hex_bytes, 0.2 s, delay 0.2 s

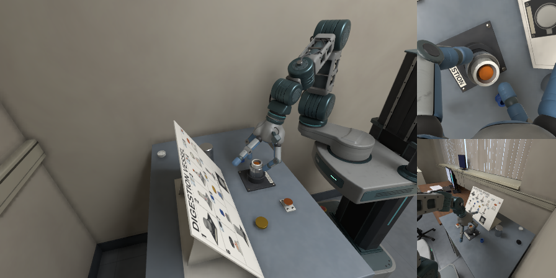R 145 484 576, -31 94 -13, -58 -8 81, 56, tips 0 -37 157, 124 0 138, 0 38 157, -124 0 138. Base. Camera 572, -4 54 84, 100 7 0

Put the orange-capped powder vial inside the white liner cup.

800800800800800800B66800800800800800800800800800800800800800800800
